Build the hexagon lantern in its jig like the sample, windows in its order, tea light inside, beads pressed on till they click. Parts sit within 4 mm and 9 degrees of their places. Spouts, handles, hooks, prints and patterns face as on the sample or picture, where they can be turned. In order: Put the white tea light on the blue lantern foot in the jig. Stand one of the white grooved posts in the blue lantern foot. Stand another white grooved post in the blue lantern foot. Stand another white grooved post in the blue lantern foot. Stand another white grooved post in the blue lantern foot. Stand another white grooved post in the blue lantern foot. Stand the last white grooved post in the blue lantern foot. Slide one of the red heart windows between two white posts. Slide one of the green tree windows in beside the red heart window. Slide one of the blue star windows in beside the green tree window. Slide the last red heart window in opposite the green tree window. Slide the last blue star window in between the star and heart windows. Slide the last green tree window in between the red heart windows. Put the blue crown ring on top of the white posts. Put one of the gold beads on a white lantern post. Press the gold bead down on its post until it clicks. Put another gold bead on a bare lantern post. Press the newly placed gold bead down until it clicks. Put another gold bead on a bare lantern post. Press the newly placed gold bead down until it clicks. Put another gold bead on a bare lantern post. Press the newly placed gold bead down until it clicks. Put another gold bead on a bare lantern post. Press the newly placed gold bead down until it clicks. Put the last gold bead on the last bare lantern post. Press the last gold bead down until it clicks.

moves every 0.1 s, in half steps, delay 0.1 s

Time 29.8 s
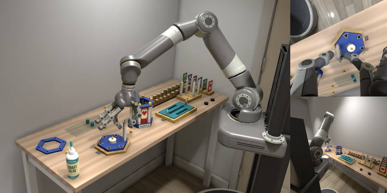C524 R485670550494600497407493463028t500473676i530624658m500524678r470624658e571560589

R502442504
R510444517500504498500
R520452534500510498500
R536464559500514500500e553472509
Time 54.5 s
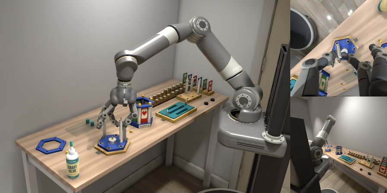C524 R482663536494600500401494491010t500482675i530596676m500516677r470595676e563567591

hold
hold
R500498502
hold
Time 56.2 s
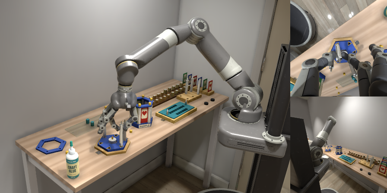C524 R482667536494600499402494480010t500482675i530596676m500516677r470595676e563568593

R500512500
R500512500
R500512500
R502514500
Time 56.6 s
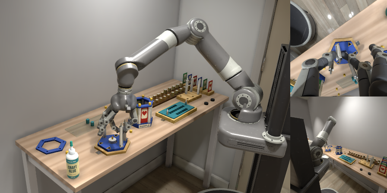C524 R482669536494600499402494480010t500483675i530596676m500516677r470595676e562569593

R502514500
R500514502
R500514502
R500510500
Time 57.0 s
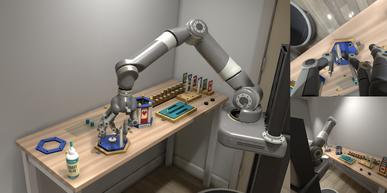C524 R482672536494600499402494480010t500483675i530596676m500516677r470595676e561570593

R500506500
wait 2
R500502502
R500498502t500514494i500499500m500478491
Rt500505498m500492497
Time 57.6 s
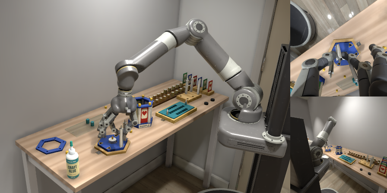C524 R482672536494600499402494480010t500483675i530596676m500516677r470595676e561570593

Rt500499500i500501500m500501500
Rt500498500i500501500m500502500
Rt500497500m500502500
Rt500496500m500503500
Rt500493500i500514492m500506500r500514492
Ri500518489m500505500r500517491
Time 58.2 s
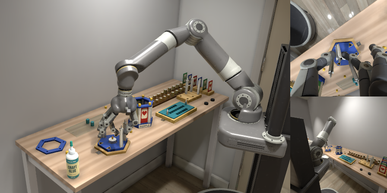C524 R482672536494600499402494480018t500478675i530596676m500520678r470595676e561570593

Rt500496501i500519488r500517490
Ri500516489r500516489
Rr500512491
Ri500507494r500509492
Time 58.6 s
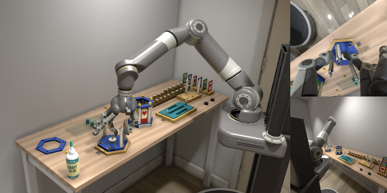C524 R482672536494600499402494480028t500473676i530620661m500524678r470618663e561570593

hold
Ri500502498r500504496
Ri500504496r500505496
hold
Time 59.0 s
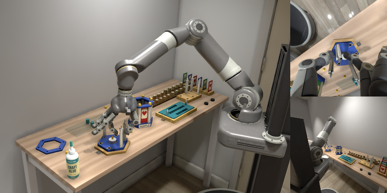C524 R482672536494600499402494480028t500473676i530621660m500524678r470620661e561570593

Rr500504496
R500500498
hold
hold
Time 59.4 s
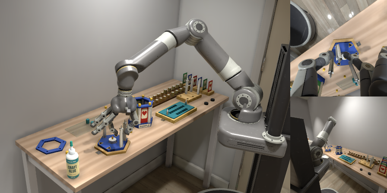C524 R482672536494600499402494480028t500473676i530622660m500524678r470624657e561570593

hold
R502482500
R502462500e512488503
R500448500e516486500
R500446504e518482498
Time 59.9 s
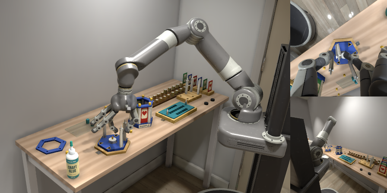C524 R482668536494600499402493480028t500473676i530622660m500524678r470625656e562568593

R508454517500500500500
R518468538
R529478565500506500500
R541482584500514498500
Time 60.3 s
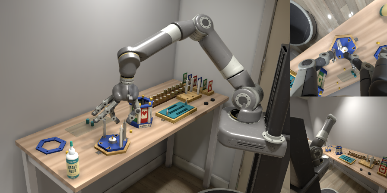C524 R484658540493600499402493480028t500473676i530622660m500525678r470625656e568564594

R550486595500520498500e572470535
R550490597500526498500e573474531
R550492597500530498500e575474523
R552494595500530498500e572472515
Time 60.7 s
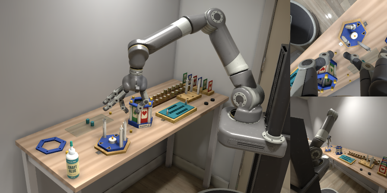C524 R494655560493600499400493494028t500473676i530622660m500525678r470625656e584557601

R554496595500530498500e571474507
R554498595500532498500e568478501
R556498595502530498500e564480498
R554498593502530498500e560482494
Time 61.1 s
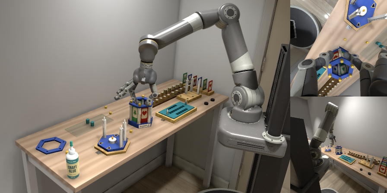C524 R506654581494600500402494518028t500473676i530622660m500525678r470625656e600551603

R554498593500530498500e556484492
R556498595500528498500e551486491
R556498595502528498500e547488489
R556500593502528500500e543492490
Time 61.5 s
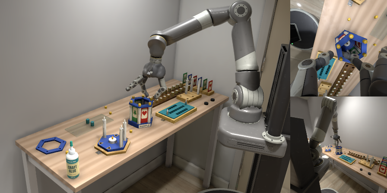C524 R518653602494600502408494539028t500473676i530622660m500525678r470625656e614547602

R556500593500526500500
R558500593500526498500
R558502593502526498500
R556502593502524500500e526500503
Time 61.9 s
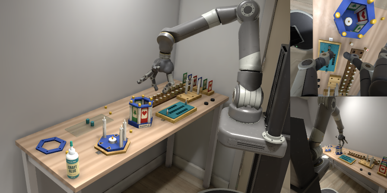C524 R530653623495600503419494558028t500473676i530622660m500525678r470625656e623546600

R558502593500522500500e527504513
R558502595500520500500e526506516
R556502593502518500500e522508516
R557502591502518500500e522512520
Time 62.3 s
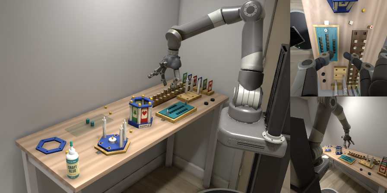C524 R543654644495600503430494571028t500473676i530622660m500525678r470625656e629547602

R558502593502516500500e523514524
R558504593502512498500e521518530
R555504591
R558504593
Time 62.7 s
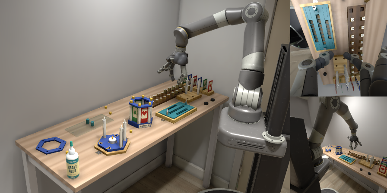C524 R556654664496600504438494579028t500473676i530622660m500525678r470625656e634550608

R558506593
R558508593e522530542
R555508591e523534544
R553510585
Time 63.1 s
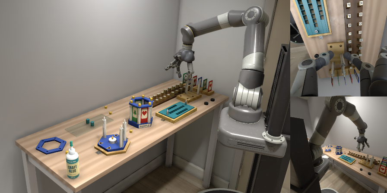C524 R568656685496600504439494579028t500473676i530622660m500525678r470625656e639556617

R536512563
R522512540
R512506519
R505502506
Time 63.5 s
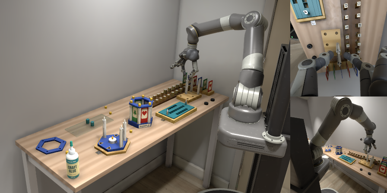C524 R577658699496600504439494579028t500473676i530622660m500525678r470625656e641562624

hold
hold
R498514500
R498528498
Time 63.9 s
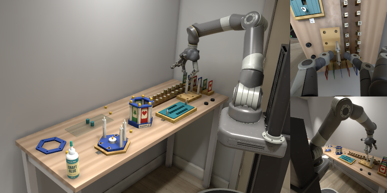C524 R578658700496600505439494579028t500473676i530622660m500525678r470625656e641562624

R500536498
R500534500
R500532500
R498528498e509514513
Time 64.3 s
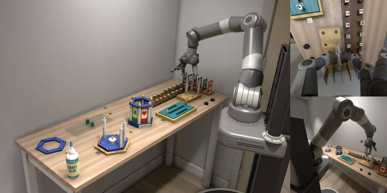C524 R578665700497600505439494579028t500473676i530622660m500525678r470625656e641564626

R500524498e509512511
R500520500500500502500e503508508
hold
R500502500
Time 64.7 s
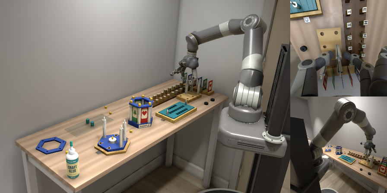C524 R578671700496600505439494579028t500473676i530622660m500525678r470625656e642566629

hold
Rt500505500i500503497m500492500
Rm500490500
Rt500506500m500495500
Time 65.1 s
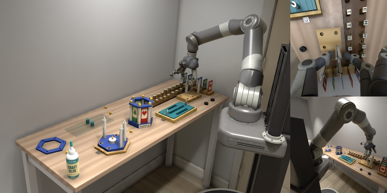C524 R578671700496600505439494579026t500474676i530621660m500523678r470625656e642566629

Rt500505500m500495500
Rt500505500
Rt500504498m500492497r500499501
Rt500513494i500500499m500479490r500494505
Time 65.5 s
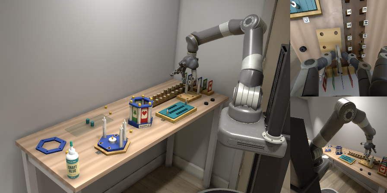C524 R578671700496600505439494579014t500480676i530621661m500517679r470625656e642566629

Rt500519491i500496503m500469484r500493506
Rt500517492i500493505m500473486r500492506
Rt500517493i500494504m500473487r500492506
Ri500497502r500492506
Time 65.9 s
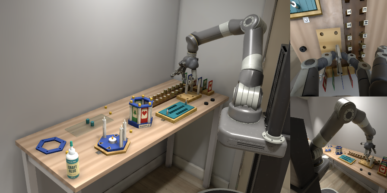C524 R578671700496600505439494579010t500481675i530613667m500515677r470618662e642566629

Rt500518492m500472486r500492505
Ri500502499r500492505
R500484500r500492505
R500454500r500492505
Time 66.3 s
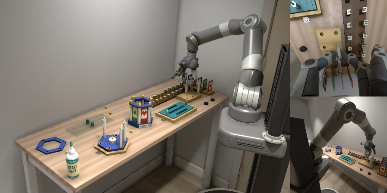C524 R578671700496600505439494579010t500481675i530606672m500515677r470608669e642566629

R495426492r500492505
R488410481r500491504
R476412466e490466461
R463424447e486466459
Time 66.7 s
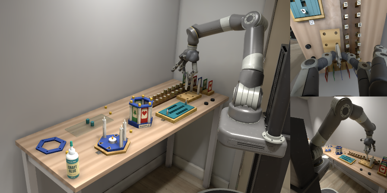C524 R576657698496600505439493579010t500481675i530608670m500515677r470599674e641561622

R451442435e480466458
R442454425e476470458
R440464422e474474460
R438470422498502500500e474476464
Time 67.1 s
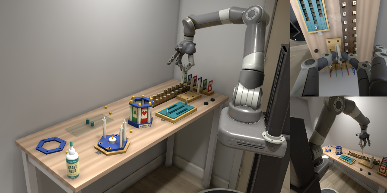C524 R566643685496600505439493579010t500481675i530608670m500515677r470595676e637553612

R436476422498504500500e473478469
R436480422498506500500e471482471
R434482420498508500500e471486473
R434486420498510500500e469488475
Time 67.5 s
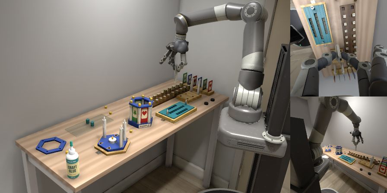C524 R552638667496600505441494581010t500481675i530608670m500515677r470595676e631548604

R431488418498510500500e470490479
R432488420500512500500e470492481
R434490420500512500500e470494485
R434492420498512500500
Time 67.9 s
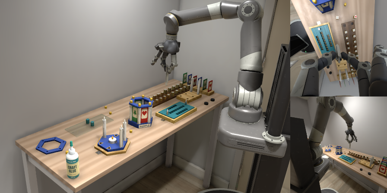C524 R537635650497600505448494585010t500481675i530608670m500515677r470595676e624546599

R434494420498512502500
R434496420498514502500
R435496418500514500500e464506504
R433498418500514500500
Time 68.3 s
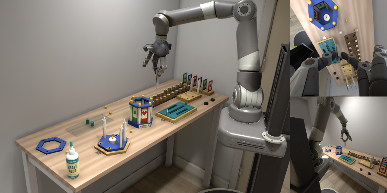C524 R523633632497600505457495590010t500481675i530608670m500515677r470595676e616545597

R433500418498514502500
R435502416498514502500
R437504418500514500500
R437506418500514500500e444516506
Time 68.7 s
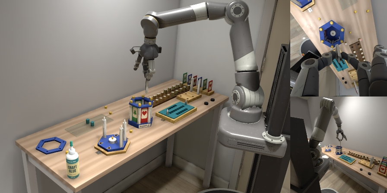C524 R507633611498600505469495595010t500481675i530608670m500515677r470595676e603548598

R439508416500516500500e442520506
R441510415500516502500e440520498
R441516413500516502500e439522492
R443520413500516502500e435524488
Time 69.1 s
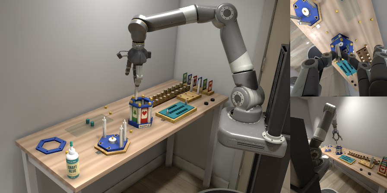C524 R495635595499600505479495598010t500481675i530608670m500515677r470595676e593551598

R445528415500516502500e434526487
R449534417500516502500e434528483
R454544420500516502500e436532480
R458556424500516502500e438534480
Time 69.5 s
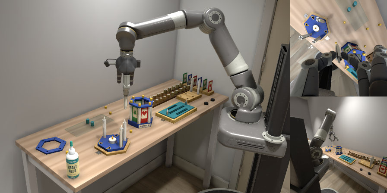C524 R483641576500600506492494599010t500481675i530608670m500515677r470595676e578558595

R465568435500514502500e444534486
R475578452500512502500
R487576471498508502500
R495558486498506502500
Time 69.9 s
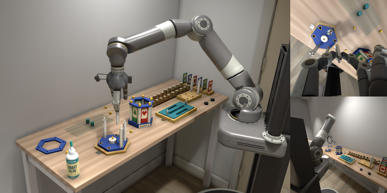C524 R475656561500600507503493600010t500481675i530608670m500515677r470595676e565565591

R500532496
R502512500500500500500
hold
hold
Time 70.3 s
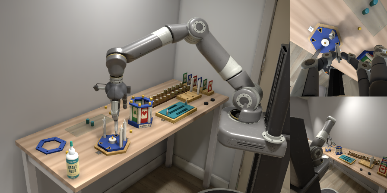C524 R474664559500600506506494600010t500481675i530608670m500515677r470595676e562568592

R500500502
hold
hold
R500502500500506500500
R498504498502510500500
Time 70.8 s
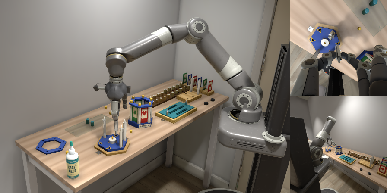C524 R474665560500600506506494600010t500481675i530608670m500515677r470595676e562568592

R498508498502510500500
R500510500502506500500
R500510500500504502500
R500510500
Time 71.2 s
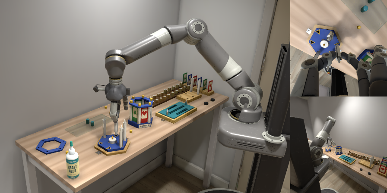C524 R474666560501600507512493599010t500481675i530608670m500515677r470595676e561569591

R500512500
R500512500
R500510500
R500512500
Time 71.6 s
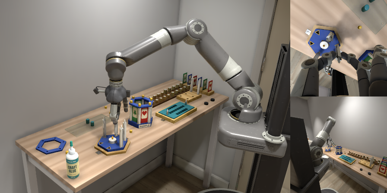C524 R474669559500600507513493599010t500482675i530608670m500515677r470595676e561569591

R500514500e493510507
R500514500
R500514502
R500514500
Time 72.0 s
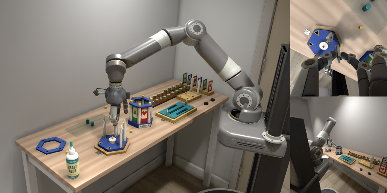C524 R474671560500600507513493599010t500482675i530608670m500515677r470595676e560570592

R500512500
hold
Rm500471485r500500501
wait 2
R502504500
R502500500500500498500t500514495m500477490
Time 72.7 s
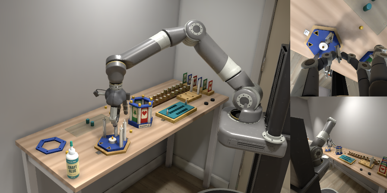C524 R474672560500600507513493599010t500482675i530608670m500515677r470595676e559571592

Rt500505498m500492497
R500500500t500499500m500501500
Rt500498500m500502500
Rt500497500m500502500
Rt500496500m500503500
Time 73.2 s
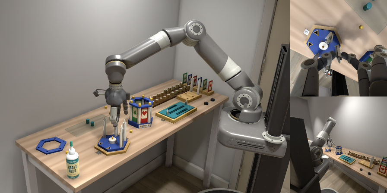C524 R474672560501600507513493599015t500480675i530608670m500517678r470595677e559571592

Rt500493500i500508494m500507500r500515492
Rt500496500i500511491r500521488
Ri500511491r500520487
Rt500499500i500510492r500515488
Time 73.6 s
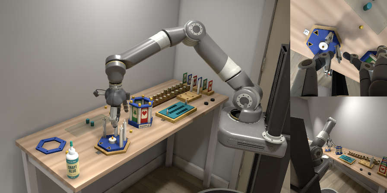C524 R474672560501600507513493599026t500474675i530617663m500524678r470613666e559571592

Ri500507494
Rr500507494
Ri500501499r500504497
Ri500504496r500503498
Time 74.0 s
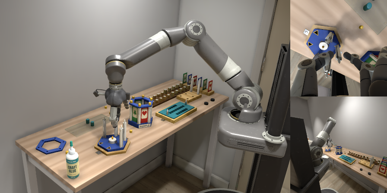C524 R474672560501600507513493599027t500474675i530621660m500525678r470623658e559571592

hold
R500498500i500504496
R500486500i500503497
R500468500
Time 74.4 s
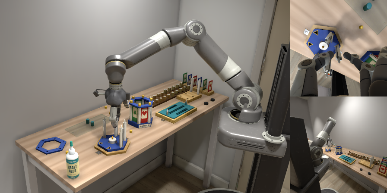C524 R474672560501600507513493599028t500474675i530622660m500525678r470625657e559571592

R500450500
R502440502
R511440511500498500500i500503497
R525450528500496500500e537474510
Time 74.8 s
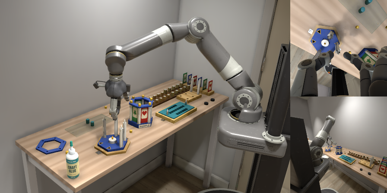C524 R474660560500600507513493599028t500474675i530621660m500525678r470625657e562567590

R545462552500494500500e555468525
R563476570500494500500i500503497e569460531
R570486581500494498500
R571492583500494498500i500503497
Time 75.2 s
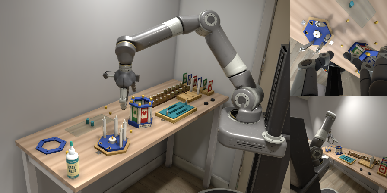C524 R485653572499600507509493599028t500474675i530619662m500525678r470625657e575559595

R569496584500494498500i500503497
R569498586500496498500i500503497e572474513
R567500586500496498500i500503497e567478511
R567502588500496498500i500503497e565478506
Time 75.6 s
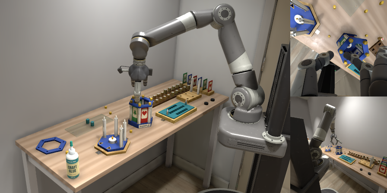C524 R501652591499600507504493600028t500474675i530617663m500525678r470625657e592552598

R567502586500496500500i500504496e562480500
R567502586500496500500e558484494
R567502586500496498500i500506495e552486493
R567504586500496498500e546488495
